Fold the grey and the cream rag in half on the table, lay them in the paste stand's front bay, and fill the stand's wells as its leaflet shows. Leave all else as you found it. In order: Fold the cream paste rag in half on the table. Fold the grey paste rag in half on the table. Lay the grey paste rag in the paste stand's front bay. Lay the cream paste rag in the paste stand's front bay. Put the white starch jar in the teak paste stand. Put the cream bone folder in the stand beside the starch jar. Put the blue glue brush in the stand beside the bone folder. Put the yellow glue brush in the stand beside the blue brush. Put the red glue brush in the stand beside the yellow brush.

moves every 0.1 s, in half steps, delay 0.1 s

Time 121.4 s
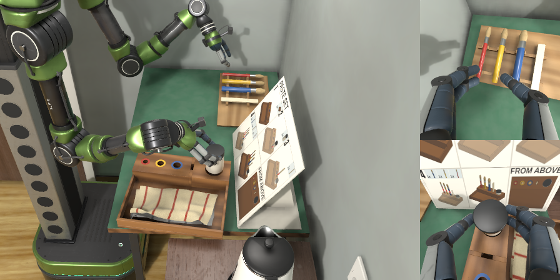C542 R511720478576565508511500401050t500466645i512534646m488534646e400724486 L526721616550585516508515401036t500527645i512474647m488474647e428719605

R498514499
R498512499
hold
hold
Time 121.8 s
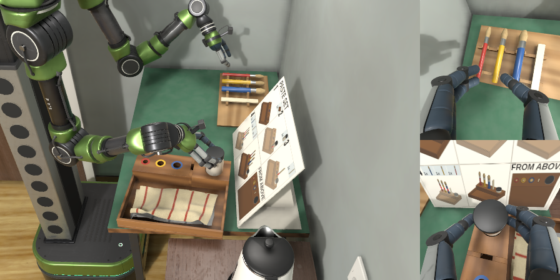C542 R511723478576565508511500401050t500466645i512534646m488534646e399724486 L526721616550585516508515401036t500527645i512474647m488474647e428719605

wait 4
R498498501
hold
hold
R498498501
hold
hold
R498518499501500502500
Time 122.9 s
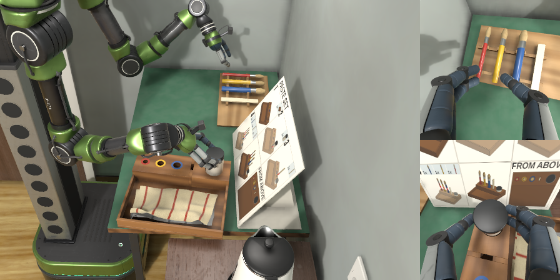C542 R511723479576565508511500401050t500466645i512534646m488534646e399724486 L526721616550585516508515401036t500527645i512474647m488474647e428719605

R498538499
R498552499
R498552499t500512498i500489498m500489498
R498536499t500504500i500496500m500496500
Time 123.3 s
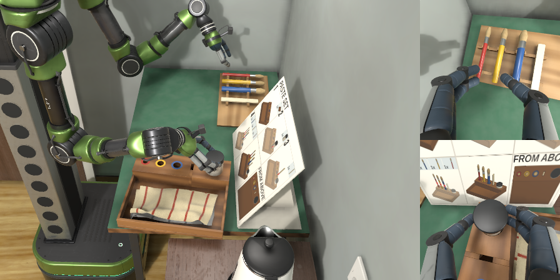C542 R511727479575565509511500401050t500466645i512534646m488534646e397724487 L526721616550585516508515401036t500527645i512474647m488474647e428719605

Rt500499500i500501500m500501500
Rt500498500i500502500m500502500
Rt500497500i500503500m500504500
Rt500497500i500504500m500504500
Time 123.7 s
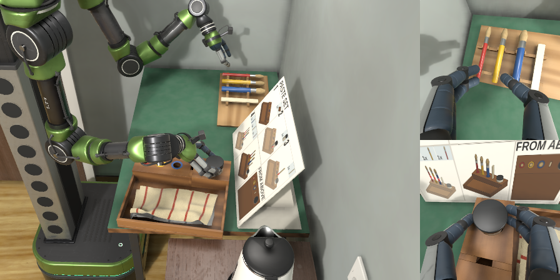C542 R512733478575565509511500401053t500465645i512535647m488535647e396724487 L526721616550585516508515401036t500527645i512474647m488474647e428719605

R498500499t500492500i500507500m500507500
Rt500493500
Rt500495500
hold
